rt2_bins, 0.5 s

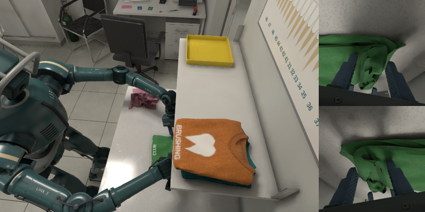R 657 -75 964, 26 50 -83, -95 1 -30, 48. L 658 53 962, 26 -49 -83, 95 -2 31, 48. Base. Camera 593 -430 1813, -4 62 -78, 100 6 0

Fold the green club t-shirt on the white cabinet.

0 138 129 129 129 118 128 144 138 127 129 129 119 128 145 128 128 128
